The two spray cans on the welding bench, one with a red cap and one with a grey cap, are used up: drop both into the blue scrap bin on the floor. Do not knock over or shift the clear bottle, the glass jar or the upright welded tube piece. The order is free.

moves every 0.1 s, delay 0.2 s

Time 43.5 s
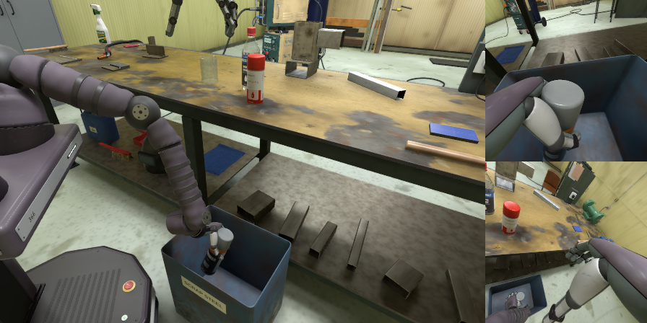C533 R477519418500600500598500522114t515476637i521609641m504609641r487610636l472611618e409463330 L485707416538590478471489405058t515498640i521427641m504423641r487415636l472412621e430574429

Lt499504500i500491500r500493500l500498500
L499496500m499498500r500498500l500501501
L499484500
L499468500
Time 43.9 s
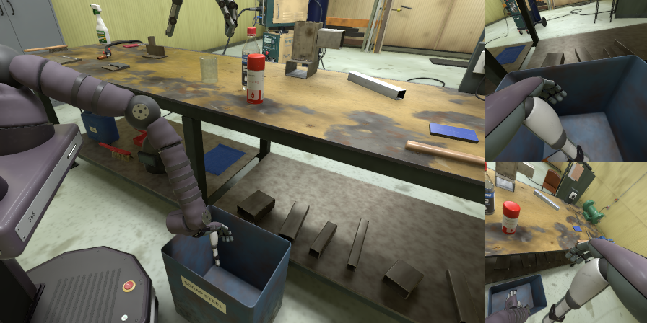C533 R477519418500600500598500522114t515476637i521609641m504609641r487610636l472611618e409463330 L485707416538590478471489405113t515522638i521394640m504395640r487393636l472392620e430574429

L500449500
L499438500500499499500
L499431500500498498500
L498429501500497496500
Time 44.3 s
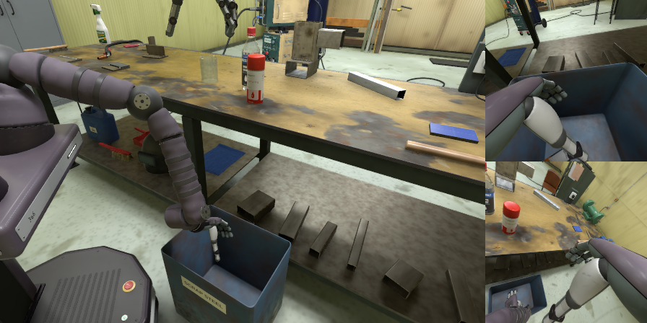C533 R477519418500600500598500522114t515476637i521609641m504609641r487610636l472611618e409463330 L485696416538590478471489405110t515520639i521395640m504395640r487395636l472392620e434559432

L498429502501496494500
L497430503501495493500
L497430503501495492500
L497430505501495492500e492447510
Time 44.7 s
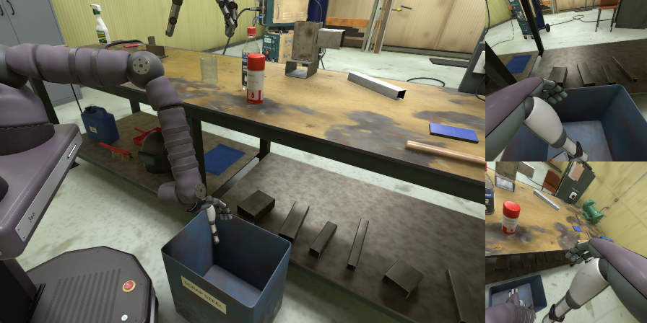C533 R477519418500600500598500522114t515476637i521609641m504609641r487610636l472611618e409463330 L485668416545587481474492404110t515520639i521395640m504395640r487395636l472392620e435538436

L498430505501495492500
L498431508501494492500
L498431509500494492500
L497431511500494492500
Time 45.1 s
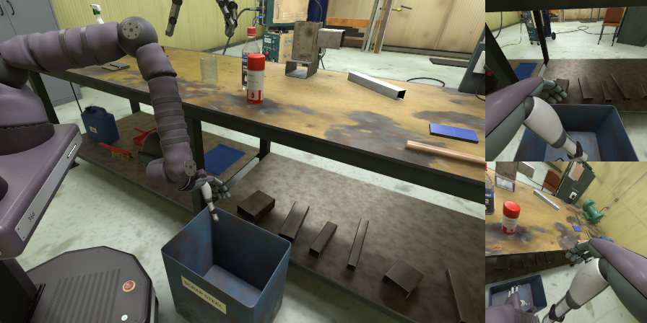C533 R477519418500600500598500522114t515476637i521609641m504609641r487610636l472611618e409463330 L485647418553584484479495402110t515520639i521395640m504395640r487395636l472392620e432519439

L498432513501495492500
L498432515501495491500
L499433518501495491500
L499434522501494492500e467457516
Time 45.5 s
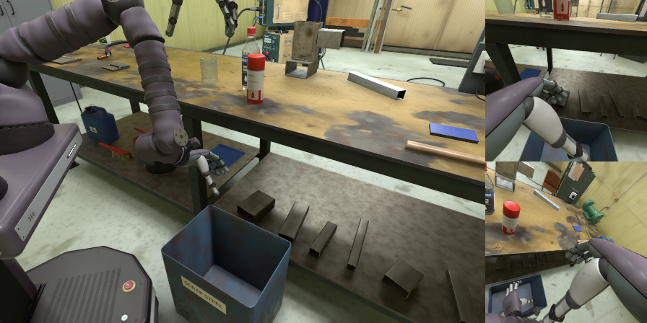C533 R477519418500600500598500522114t515476637i521609641m504609641r487610636l472611618e409463330 L484622423561578488485497401110t515520639i521395640m504395640r487395636l472392620e424501442

L499436526501494492500
L500438530501494492500
L501441534501495491500
L502444538501495492500
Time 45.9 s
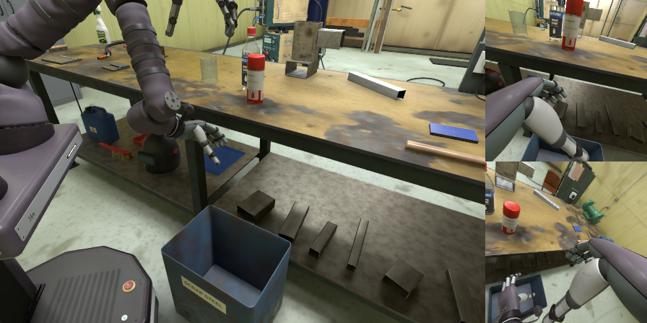C533 R477519418500600500598500522114t515476637i521609641m504609641r487610636l472611618e409463330 L485599431570571493492499400110t515520639i521395640m504395640r487395636l472392620e411485448

L502448544501495492500
L503452549501494492500
L504459554501494491500
L506465558501494491500
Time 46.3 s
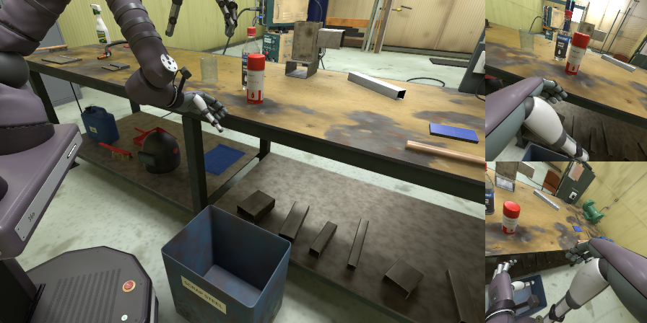C533 R477519418500600500598500522114t515476637i521609641m504609641r487610636l472611618e409463330 L486580445577564499498500400110t515520639i521395640m504395640r487395636l472392620e397475453

L507472562501495492500
L508478564501495492500
L508485566501494492500
L509490565501494491500
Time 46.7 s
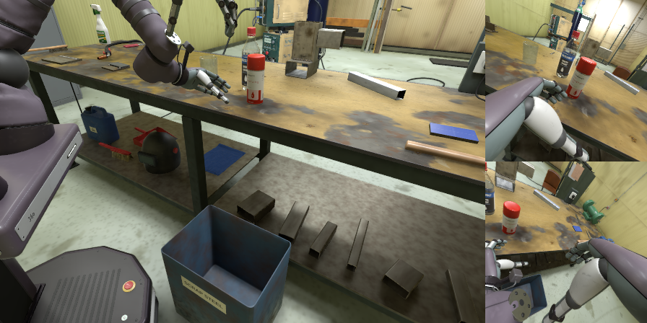C533 R477519418500600500598500522114t515476637i521609641m504609641r487610636l472611618e409463330 L489568466583556504505501400110t515520639i521395640m504395640r487395636l472392620e389471459

L509495562501495492500
L508498554500496494500
L506500544500497496500
L504500531
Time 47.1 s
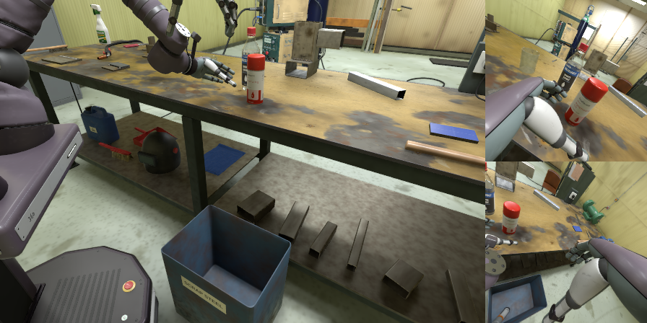C533 R477519419500600500598500522114t515476637i521609641m504609641r487610636l472611618e409463330 L493564489587548510511500401110t515520639i521395640m504395640r487395636l472392620e388474464

L502500517
hold
hold
hold
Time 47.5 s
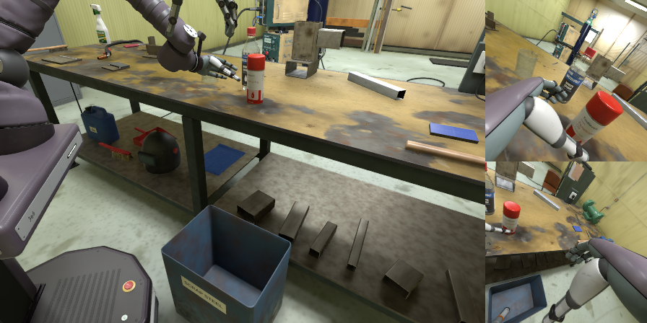C533 R477519419500600500598500522114t515476637i521609641m504609641r487610636l472611618e409463330 L495565499588546511513500401110t515520639i521395640m504395640r487395636l472392620e389475466

hold
hold
L499499498
L499499497
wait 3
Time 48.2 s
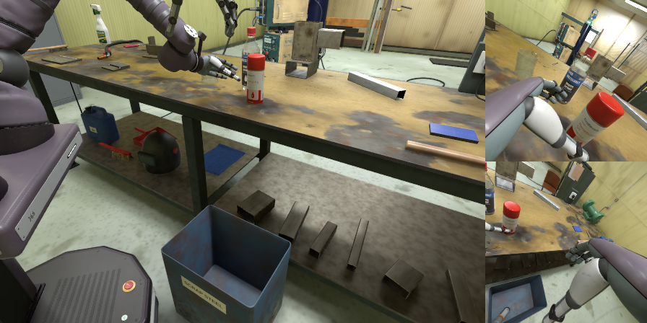C533 R477519419500600500598500522114t515476637i521609641m504609641r487610636l472611618e409463330 L495565499588546512513500401110t515520639i521395640m504395640r487395636l472392620e389475466

L511504500t500492501i500509500m500509500r500508500l500507501
L525509502t500487501i500513500m500512500r500512500l500512501
L542515504i500512500m500512500r500512500l500512500e532527505
L550518506t501493501i500503500m500501500r500505500l500505499e537534505
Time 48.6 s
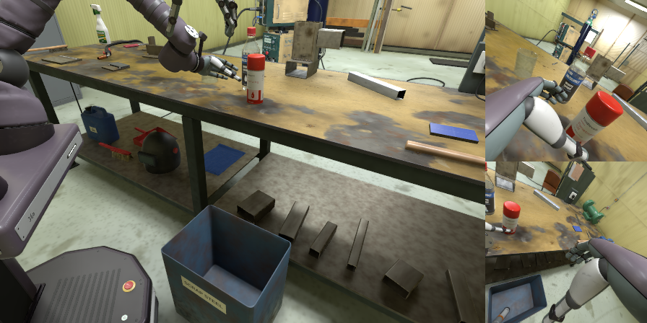C533 R477519419500600500598500522114t515476637i521609641m504609641r487610636l472611618e409463330 L499566499588546512513500401094t515512640i521403640m504403640r487402636l472400622e392477466

L547518506t500499499i500502500m500503500r500503500l500502500
L539514505t500494501i500505500r500501500
L527509503t500484501i500511500m500507500
L518505501t500501499i500500501m500501500
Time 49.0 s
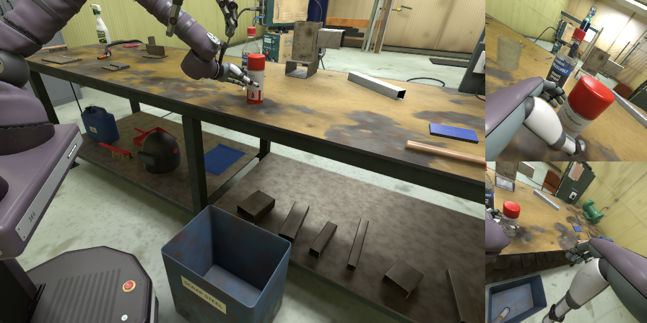C533 R477519419500600500598500522114t515476637i521609641m504609641r487610636l472611618e409463330 L517573501588546512513500401079t515504640i521411640m504409640r488408636l472406621e403488467

L509502501t500506499i500496500
hold
L500499499
hold
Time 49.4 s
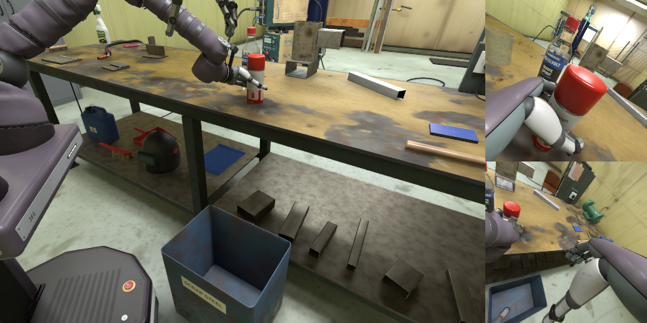C533 R477519419500600500598500522114t515476637i521609641m504609641r487610636l472611618e409463330 L520574502588546512513500401081t515506640i521410641m504410640r488408636l472406621e407492467

hold
Lt500495500i500506500m500506500r500506500l500505500
Lt500489500i500512500m500512500r500512500l500511500
Lt500489500i500512500m500512500r500512500l500511500
Lt500490500i500512500m500512500r500512500l500510499
Lt500492500i500512500m500512500r500504500l500511500
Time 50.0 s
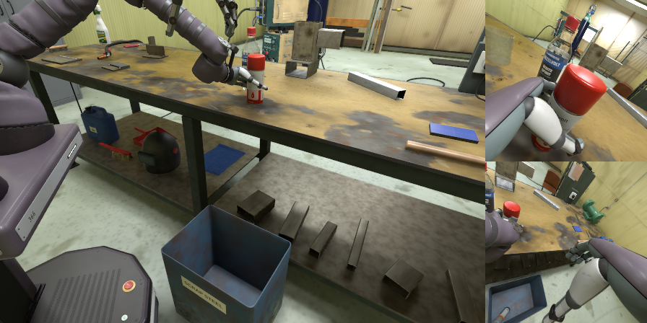C533 R477519419500600500598500522114t515476637i521609641m504609641r487610636l472611618e409463330 L520574502588546512513500401066t515499640i521418641m504418640r488417636l472414621e407492467

Lt500494500i500512500m500512500r500498500l500512500
Lt500503500i500512500m500512500l500508500
Lt500508500i500512500l500498500
Lt500496499i500501499m500500499r500501500l500500499
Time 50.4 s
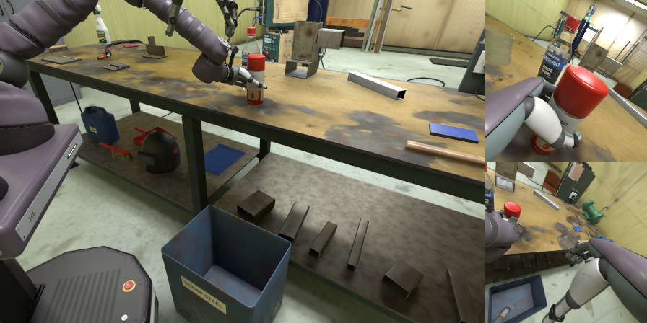C533 R477519419500600500598500522114t515476637i521609641m504609641r487610636l472611618e409463330 L520574502588546512513500401044t516493640i521435641m504434641r487420636l472426621e407492467

Lt500480498i499503498m500500499
Lt501468496i499507496m500503498r500504499
L499499500t501472496i499511496m501508497r500504499l500502500
Lt500476495i499515495m501515495r500504499l500504500
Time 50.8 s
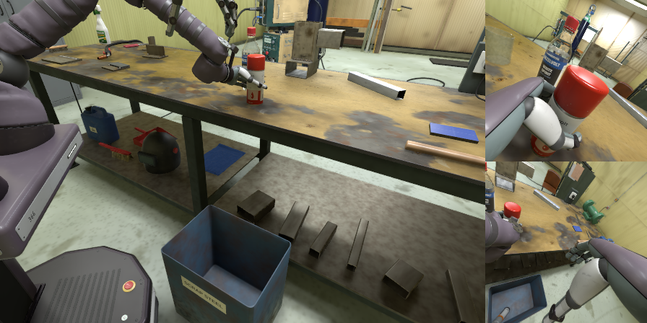C533 R477519419500600500598500522114t515476637i521609641m504609641r487610636l472611618e409463330 L520574502588546512513500401036t516487639i520440639m504433641r487421636l472424620e407492466

Lt499477495i499517495m501516495r500503500
Lr500503500l501505500
Lr500503500
Lr500503500l501505500
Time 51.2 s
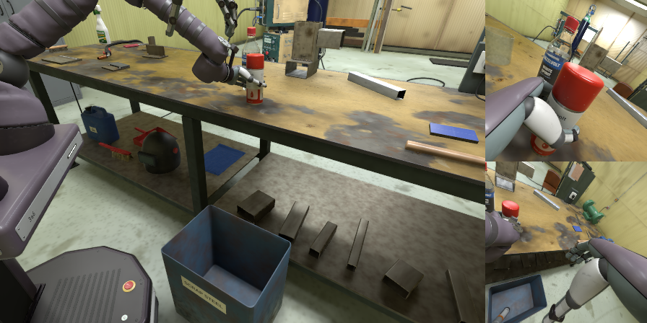C533 R477519419500600500598500522114t515476637i521609641m504609641r487610636l472611618e409463330 L520574502588546512513500401030t517483638i520441639m504435641r487425635l472424621e407492466

hold
L499498499
L498492497t498476496i499514495m500512495r500503499
L497483494
L491472485500501500500
L485466474500501501500m500509496r500503500l501505499
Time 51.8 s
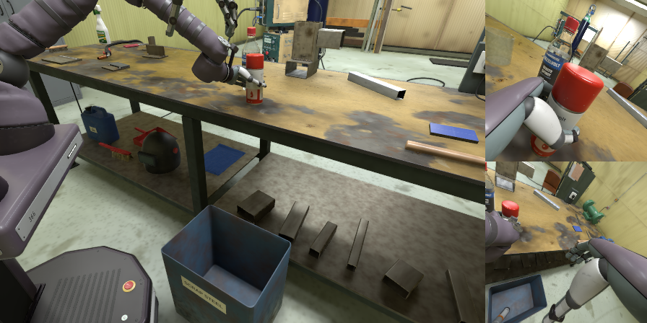C533 R477519419500600500598500522114t515476637i521609641m504609641r487610636l472611618e409463330 L520573501588546512513500401026t516482638i520444639m504439640r487427635l472424621e406491466

L476468460501503503500
L471473450501505505500
L468482443501507506500
L468491441500507506500t500478496i500511496r501504499
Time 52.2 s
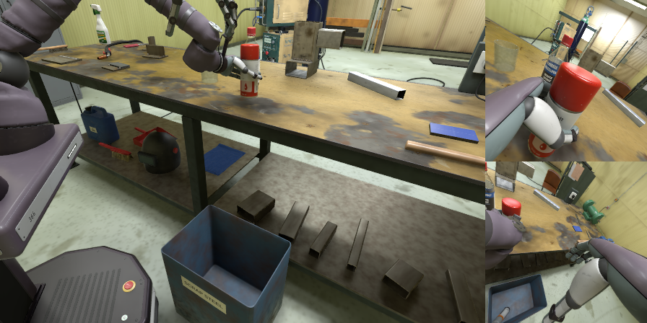C533 R477519419500600500598500522114t515476637i521609641m504609641r487610636l472611618e409463330 L513562490587548509510501401026t515482638i520444639m504439640r487428636l472425620e398480463

L469501439500507507500
L470509439501506507500
L473519440501506507500
L476526442501507506500
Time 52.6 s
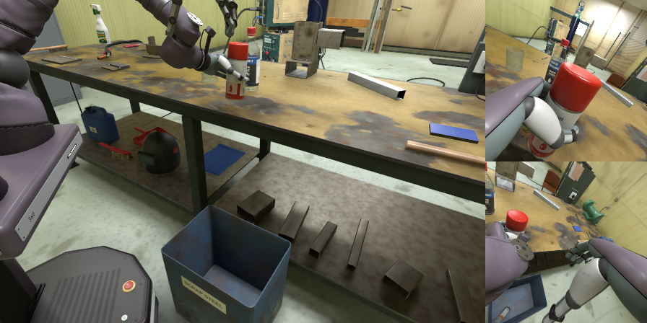C533 R477519419500600500598500522114t515476637i521609641m504609641r487610636l472611618e409463330 L501562469584555503502502400026t516482638i520444638m504439640r488428636l472424620e391473458

L480536445500507506500
L484542450500507506500
L488550456501507507500
L491554461501507507500e538528491
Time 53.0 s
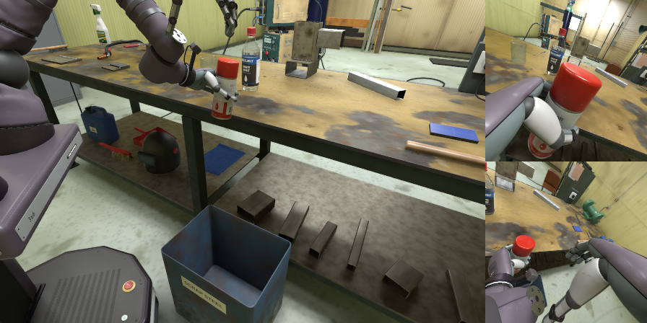C533 R477519418500600500598500522114t515476637i521609641m504609641r487610636l472611618e409463330 L494573450579561497494503400026t516482638i520444638m504439640r488428636l472424620e397475453

L494558466501507507500
L495560471500507506500
L496563475500507506500
L496564478500507506500
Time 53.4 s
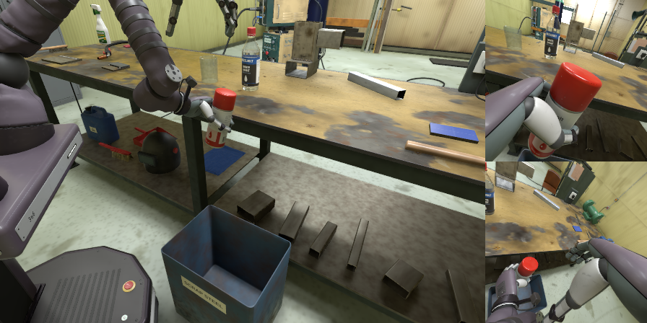C533 R477519418500600500598500522114t515476637i521609641m504609641r487610636l472611618e409463330 L491594437574567491485503401026t516482638i520444638m504439640r488428636l472424620e410485450

L497565480501506506500
L497565482501506507500
L498565484501506507500
L498565486500507506500
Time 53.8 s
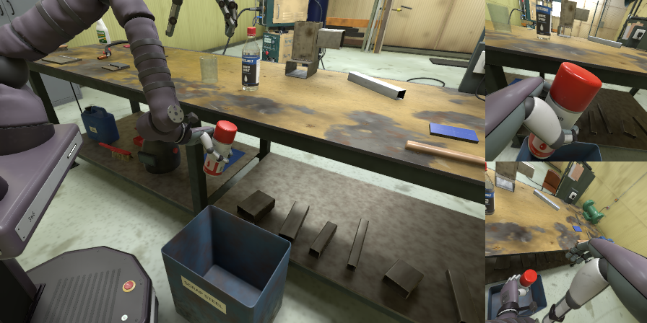C533 R477519418500600500598500522114t515476637i521609641m504609641r487610636l472611618e409463330 L490617429568572486477503403026t516482638i520444638m504439640r488428636l472424620e423500445

L498566487500507506500
L497566488501507506500e519554492
L497566489501507506500
L497566489501507506500
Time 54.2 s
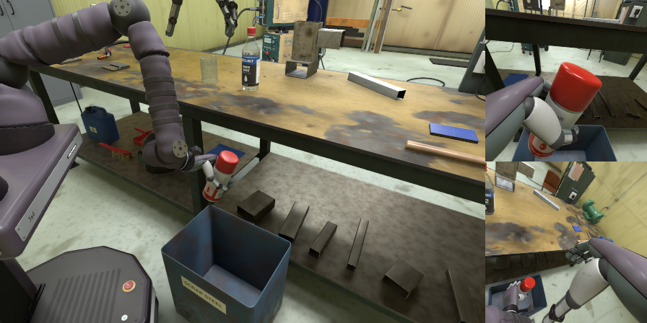C533 R477519418500600500598500522114t515476637i521609641m504609641r487610636l472611618e409463330 L489641424561577481469501405026t516482638i520444638m504439640r488428636l472424620e431518441

L497566490500506506500
L497567491501506507500
L497567491501506507500
L497566491501506506500
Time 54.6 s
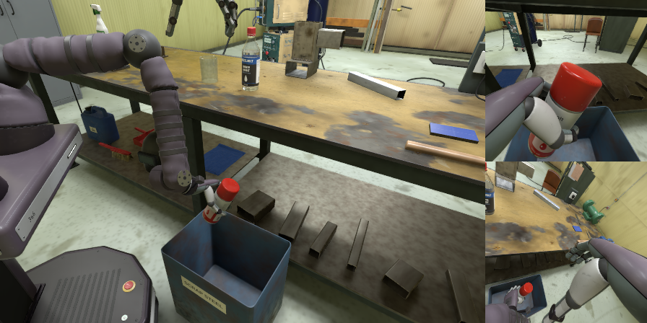C533 R477519418500600500598500522114t515476637i521609641m504609641r487610636l472611618e409463330 L488668420552582477461499408026t516482638i520444638m504439640r488428636l472424620e435538438

L496566492501505505500
L495565493500504503500
L495561493
L495554494500501501500
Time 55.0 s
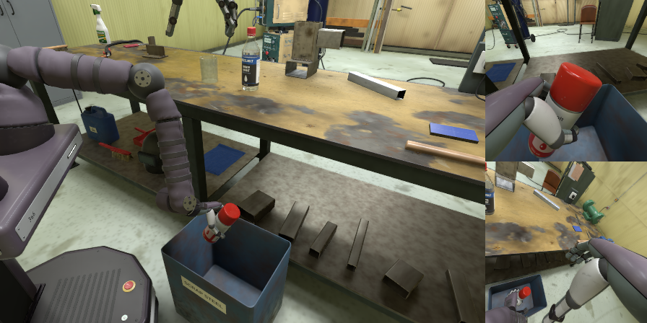C533 R477519418500600500598500522114t515476637i521609641m504609641r487610636l472611618e409463330 L487689417546585475456498410026t516482638i520444638m504439640r488428636l472424620e434558433

L497542495
L497530497
L498516499
hold
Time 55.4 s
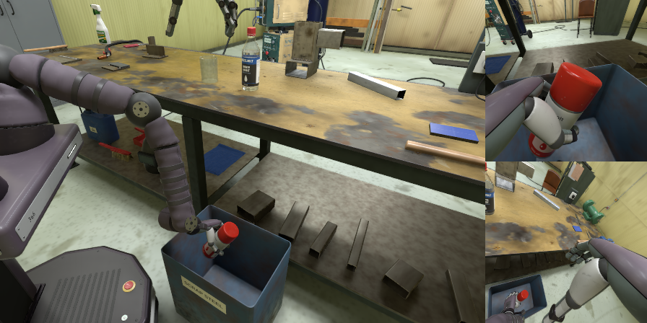C533 R477519418500600500598500522114t515476637i521609641m504609641r487610636l472611618e409463330 L486706415545585474455497411026t516482638i520444638m504439640r488428636l472424620e430574429

hold
L500499500
hold
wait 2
Lt500479497i500510497r500504499l502505500
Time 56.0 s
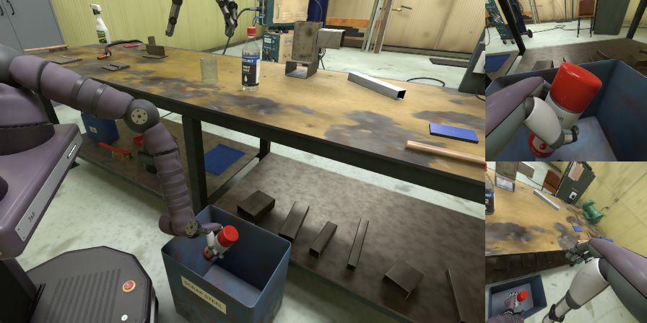C533 R477519418500600500598500522114t515476637i521609641m504609641r487610636l472611618e409463330 L485708415545585474455497411026t516482638i521444639m504439640r488428636l473424620e429576428

hold
L500499501
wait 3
L499497500t500484498i499507498m500507497r500503499l500504500
L499495500t500495499i500503499m500503499r500501500l500501500
L499493500t500501500i500499500m500499500r500499500l500499500
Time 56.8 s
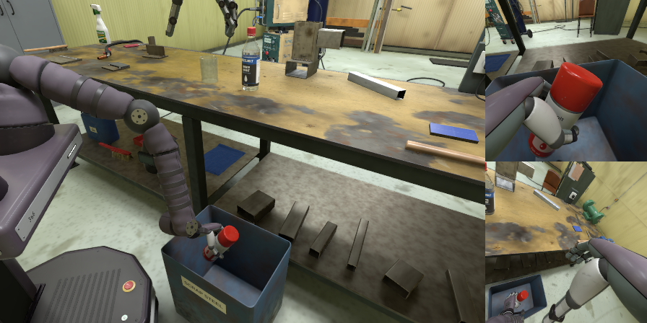C533 R477519418500600500598500522114t515476637i521609641m504609641r487610636l472611618e409463330 L485708416545585474455497411026t516482638i521444639m504439640r488428636l473424621e429576428

L500492500t500503500i500497500m500497500r500497500l500497500
L500488500t500504500i500495500m500495500r500495500l500495500
L499482500t500512501i500478501m500479500r500483500l500488500
L499471499t500527501i500468502m500471499r500474500l500474500
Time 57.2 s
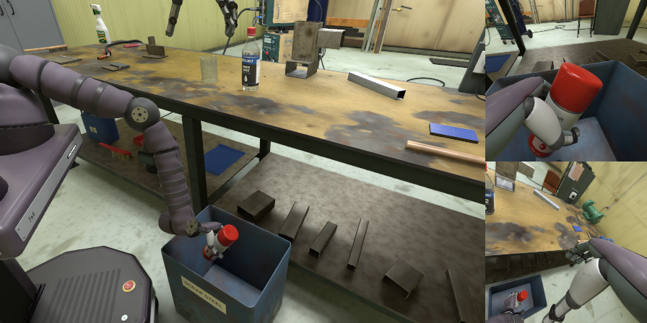C533 R477519418500600500598500522114t515476637i521609641m504609641r487610636l472611618e409463330 L485706416545585474455497411032t516486638i521441639m504436641r488426636l473422621e430574429

L499460499t500531500i500463501m500466499r500478501l499472497
L498448496t500520500i500475500r500483499
L496440494r500493500l500496499
L494435491t500502500m500497500
